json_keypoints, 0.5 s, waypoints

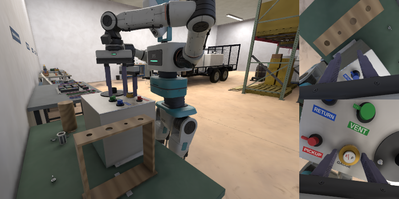R 334 43 317, 0 -1 -100, 44 -90 0, 69. L 462 290 389, 0 0 -100, 95 -33 0, 47. Base. Camera 576 847 522, -40 -87 -28, -91 42 -2
{"right": {"points": [333.9, 43.2, 437.1, 314.3, 82.6, 316.9, 353.2, 2.5, 317.3]}, "left": {"points": [461.8, 290.3, 509.0, 493.4, 279.4, 389.1, 430.5, 301.2, 388.9]}, "base": [0.0, 0.0, 0.000]}

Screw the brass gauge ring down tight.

{"right": {"points": [334.5, 42.7, 437.1, 293.2, 60.7, 317.3, 374.4, 24.3, 316.9]}, "left": {"points": [461.6, 290.4, 508.7, 493.3, 279.4, 388.8, 430.4, 301.2, 388.7]}, "base": [-0.1, 0.0, 0.000]}
